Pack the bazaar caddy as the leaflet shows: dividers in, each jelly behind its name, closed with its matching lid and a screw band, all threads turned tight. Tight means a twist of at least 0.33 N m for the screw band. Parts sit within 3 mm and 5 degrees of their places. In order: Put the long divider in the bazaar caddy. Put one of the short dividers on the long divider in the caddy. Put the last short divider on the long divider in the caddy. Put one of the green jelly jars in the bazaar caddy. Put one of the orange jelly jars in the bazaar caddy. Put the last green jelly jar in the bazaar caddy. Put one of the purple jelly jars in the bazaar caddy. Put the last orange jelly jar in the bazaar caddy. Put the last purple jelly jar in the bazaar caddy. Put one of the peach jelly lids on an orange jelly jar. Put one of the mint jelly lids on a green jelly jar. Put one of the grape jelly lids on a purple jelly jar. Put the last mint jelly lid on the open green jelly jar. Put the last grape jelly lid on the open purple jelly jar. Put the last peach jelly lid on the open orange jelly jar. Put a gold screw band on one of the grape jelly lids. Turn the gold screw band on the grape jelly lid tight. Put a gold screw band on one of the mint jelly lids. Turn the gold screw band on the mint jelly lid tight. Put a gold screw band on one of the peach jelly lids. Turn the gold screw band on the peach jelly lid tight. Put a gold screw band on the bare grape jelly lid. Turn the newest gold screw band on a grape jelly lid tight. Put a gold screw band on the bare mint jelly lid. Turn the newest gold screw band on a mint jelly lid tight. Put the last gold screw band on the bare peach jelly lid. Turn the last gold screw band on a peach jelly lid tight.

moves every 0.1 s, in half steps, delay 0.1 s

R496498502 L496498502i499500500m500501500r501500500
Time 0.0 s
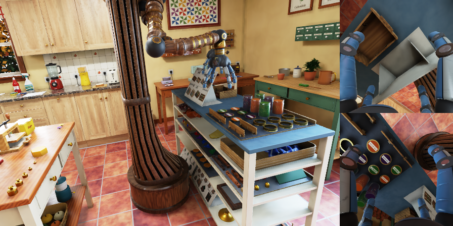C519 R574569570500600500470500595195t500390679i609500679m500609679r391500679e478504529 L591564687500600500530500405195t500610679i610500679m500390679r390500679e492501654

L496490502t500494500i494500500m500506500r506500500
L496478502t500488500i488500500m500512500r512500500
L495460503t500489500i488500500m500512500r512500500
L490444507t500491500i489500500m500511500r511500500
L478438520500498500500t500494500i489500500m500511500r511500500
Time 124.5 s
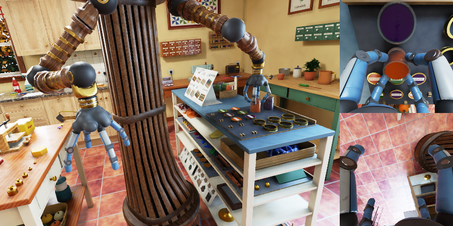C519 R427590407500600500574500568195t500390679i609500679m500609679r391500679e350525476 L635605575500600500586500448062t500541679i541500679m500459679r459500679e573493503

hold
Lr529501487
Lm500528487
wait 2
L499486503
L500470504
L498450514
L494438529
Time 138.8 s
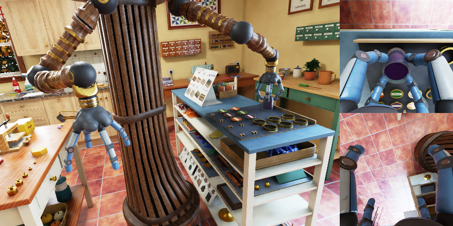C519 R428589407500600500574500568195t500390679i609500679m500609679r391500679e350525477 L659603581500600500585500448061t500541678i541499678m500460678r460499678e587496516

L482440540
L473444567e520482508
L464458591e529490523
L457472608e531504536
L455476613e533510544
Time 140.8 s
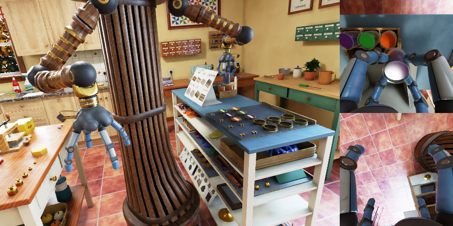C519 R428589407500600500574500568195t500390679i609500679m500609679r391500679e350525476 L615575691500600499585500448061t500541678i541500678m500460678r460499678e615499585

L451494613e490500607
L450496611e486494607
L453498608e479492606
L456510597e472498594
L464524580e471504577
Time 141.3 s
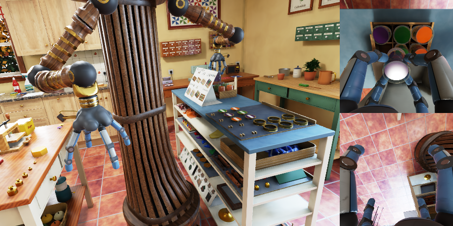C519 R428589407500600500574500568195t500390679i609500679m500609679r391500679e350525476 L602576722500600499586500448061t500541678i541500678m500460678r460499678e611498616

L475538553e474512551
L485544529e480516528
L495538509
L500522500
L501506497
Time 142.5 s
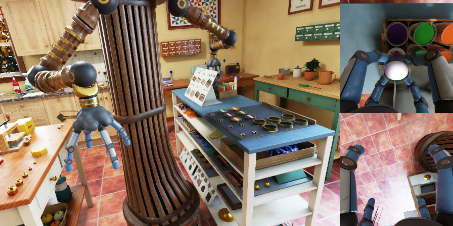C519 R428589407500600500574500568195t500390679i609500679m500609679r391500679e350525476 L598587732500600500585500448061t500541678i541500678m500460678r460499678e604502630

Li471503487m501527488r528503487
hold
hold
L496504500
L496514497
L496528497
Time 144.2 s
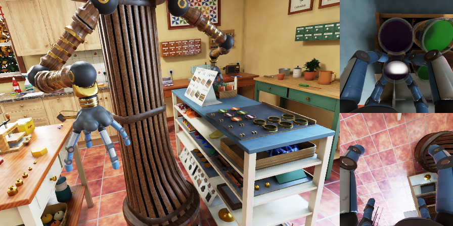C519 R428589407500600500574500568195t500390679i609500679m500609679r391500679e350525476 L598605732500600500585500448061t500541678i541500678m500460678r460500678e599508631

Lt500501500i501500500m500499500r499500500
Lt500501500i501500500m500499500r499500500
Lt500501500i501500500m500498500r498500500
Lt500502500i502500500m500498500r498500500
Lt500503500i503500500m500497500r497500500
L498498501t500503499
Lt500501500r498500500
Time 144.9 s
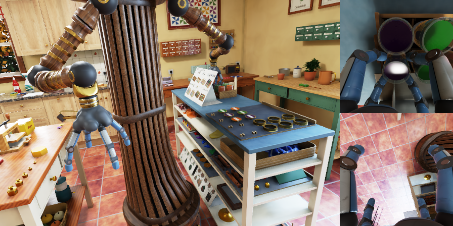C519 R428589407500600500574500568195t500390679i609500679m500609679r391500679e350525476 L598605732500600500585500448070t500546679i545500679m500456679r456500679e599508631

Lm500499500
Lm500499500r499500500
Lm500499500
Lt500501500m500499500
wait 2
L497482499t500502500i503500500m500498500r497500500
L498466496
L503450487i502500500m500498500
L506442472
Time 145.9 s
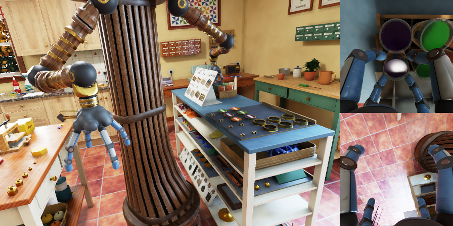C519 R428589407500600500574500568195t500390679i609500679m500609679r391500679e350525476 L598602732500600500585500448076t500548679i548500679m500452679r452500679e600507630

L515450444e534488441
L522466418e535494418
L528482397e529502401
L529494388e521508389
L531500382e516506387
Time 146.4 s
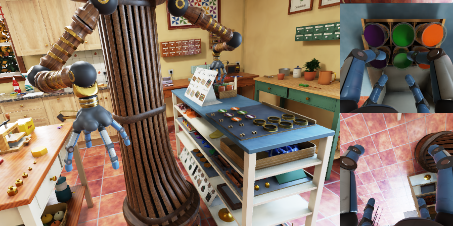C519 R428589407500600500574500568195t500390679i609500679m500609679r391500679e350525476 L603591714501600501585500448078t500549679i549500679m500451679r451500679e609505611

L531502382e511502386
L530500385e505498388
L530502385e499496389
L532502384e493494390
L532504384e489490392
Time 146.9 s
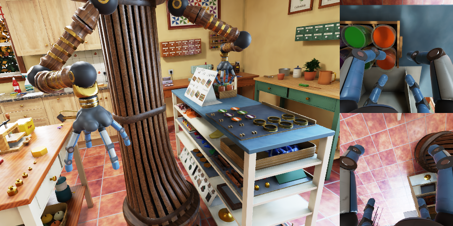C519 R428589407500600500574500568195t500390679i609500679m500609679r391500679e350525476 L612591682501600501585500448078t500549679i549500679m500451679r451500679e611506579

L532508384e484486394
L532510384e478484397
L531512387e474482401
L529512388
L522512387
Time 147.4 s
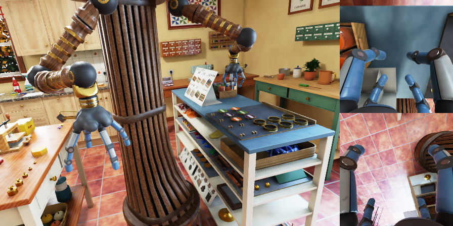C519 R428589407500600500574500568195t500390679i609500679m500609679r391500679e350525476 L621593650500600501586500448078t500549679i549500679m500451679r451500679e605503549

L510512388
L489512392
L469512395e448480412
L452514397e442476413
L442512399e432478415
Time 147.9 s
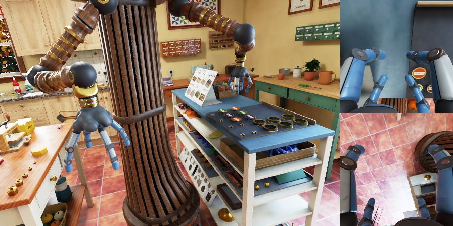C519 R428589407500600500574500568195t500390679i609500679m500609679r391500679e350525476 L621597619500600501586500448078t500549679i549500679m500451679r451500679e592498523

L441514407
L446520413
L458528434
L473532458
L488528479
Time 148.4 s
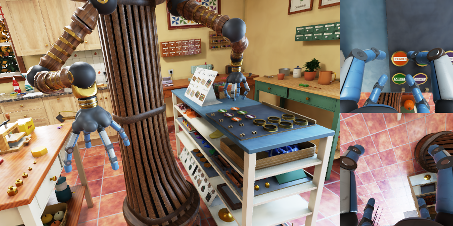C519 R427590406500600500574500568195t500390679i609500679m500609679r391500679e350525476 L607602594501600501586500448078t500549679i549500679m500451679r451500679e573493503

L497520495
L501510502
hold
L499500503
hold
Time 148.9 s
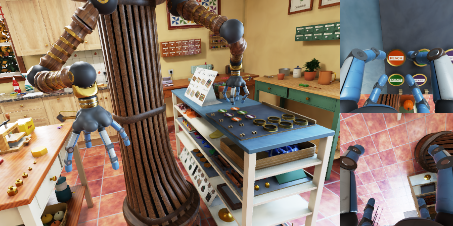C519 R428589407500600500574500568195t500390679i609500679m500609679r391500679e350525476 L605607591500600500586500448078t500549679i549500679m500451679r451500679e571494502

hold
hold
L501502506
L504502507
hold
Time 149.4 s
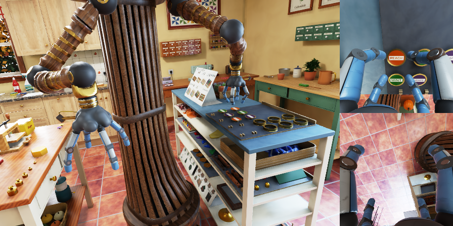C519 R427590407500600500574500568195t500390679i609500679m500609679r391500679e350525476 L605607591500600500585500448078t500549679i549500679m500451679r451500679e571495502

hold
L499514503
L499532503
L499550503
L501558502
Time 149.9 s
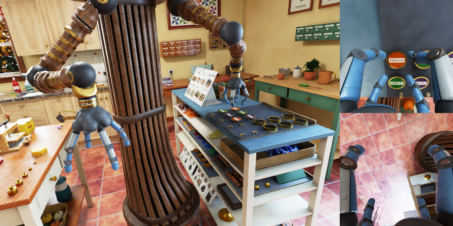C519 R427590407500600500574500568195t500390679i609500679m500609679r391500679e350525476 L605612591500600500585500448078t500549679i549500679m500451679r451500679e571496504

L502546504
L499528503
L499512503
hold
hold
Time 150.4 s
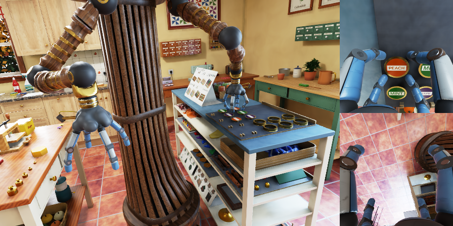C519 R427589407500600500574500568195t500390679i609500679m500609679r391500679e350525476 L605621591500600500586500448078t500549679i549500679m500451679r451500679e570502506

Lt500497500i497500500m500503500r503500500
Lt500494500i495500500m500505500r505500500
Li495500500r505500500
Lt500495500i495500500m500505500r505500500
Lt500498499i497500499m500503499r503500499
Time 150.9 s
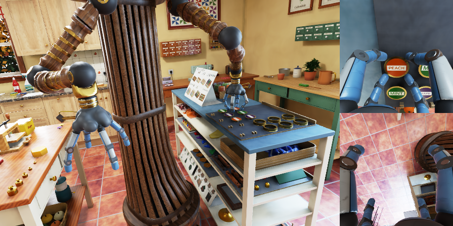C519 R427590407500600500574500568195t500390679i609500679m500609679r391500679e350525476 L605621591500600500585500448068t500543679i544500679m500456679r456500679e570502506

Lt500497499i496500499m500503499r504500499
Lt500499500i499500500m500501500r501500500
Lt500498500i497500500m500502500r503500500
hold
Li497500499m500503499
hold
L501498502
L501486502i498500499r502500499
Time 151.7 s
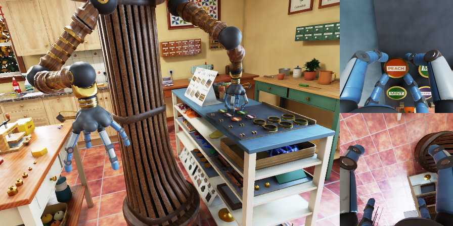C519 R427590407500600500574500568195t500390679i609500679m500609679r391500679e350525476 L605620591500600500585500448063t500541679i541500679m500458679r458500679e570502506

L501472506
L507456523
L516446541
L527448565
L536458587498498501500
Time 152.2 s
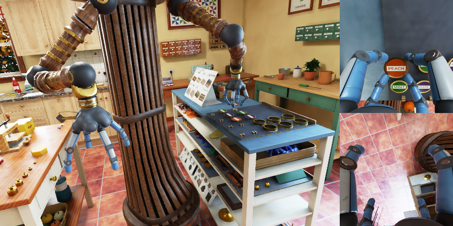C519 R427590406500600500574500568195t500390679i609500679m500609679r391500679e350525476 L607611595500600501585500448063t500541679i541500678m500458678r458500679e574499507

L538466604
L537470611
L527470614500498500500
L519468616
L514468615e557508590
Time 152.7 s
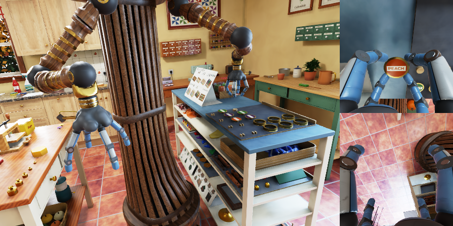C519 R428589407500600500574500568195t500390679i609500679m500609679r391500679e350525476 L617601623499600500586500449063t500541679i541500678m500458678r458500679e591503527

L513470616501498497500
L513470616
L513470616502498499500
L513470616
L513470616500498500500e538490604
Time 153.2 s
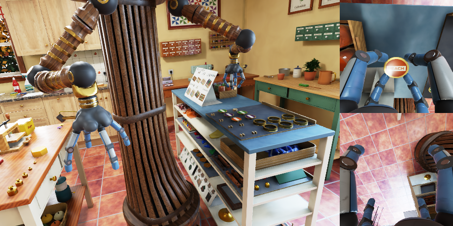C519 R427589407500600500574500568195t500390679i609500679m500609679r391500679e350525476 L621593655500600500587500450063t500541679i541500678m500458678r458500679e606505554

L513468616e534482606
L512468615501498497500
L511474608
L511482599502498499500
L508494576
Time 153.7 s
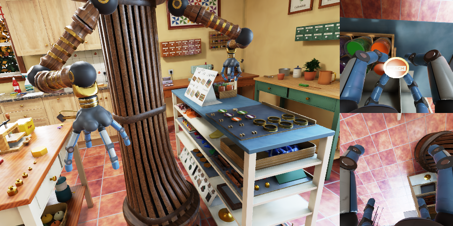C519 R428589407500600500574500568195t500390679i609500679m500609679r391500679e350525476 L625585686499600499588500452063t500541679i541500678m500458678r458500679e614501585

L505508551
L503516523
L501516506
hold
hold
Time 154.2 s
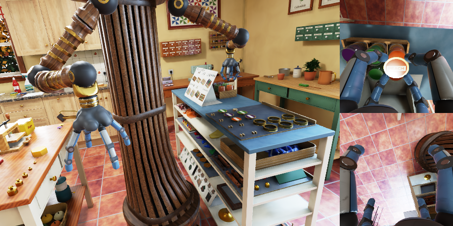C519 R428589407500600500574500568195t500390679i609500679m500609679r391500679e350525476 L626587699499600499588500452063t500541679i541500678m500458678r458500679e613501598

hold
L496500500
hold
hold
L497498499
